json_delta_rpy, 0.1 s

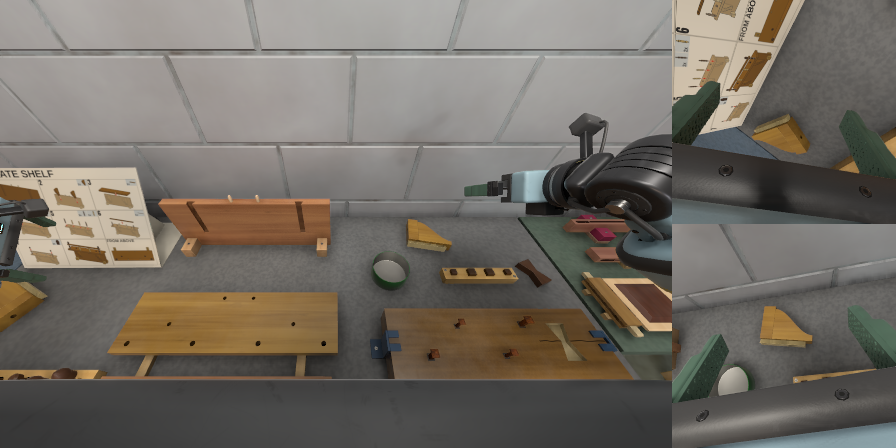R 501 -329 1116, 75 5 -66, 7 -100 0, 110. L 418 609 1027, 33 25 -91, -89 -24 -38, 110. Base. Head 0 47. Camera 142 0 1400, 68 0 -73, 0 -100 0

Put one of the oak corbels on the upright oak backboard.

{"left": {"position": {"x": -4.1, "y": 15.6, "z": -8.9}, "rotation": {"roll": 2.7, "pitch": 1.8, "yaw": -2.7}}}
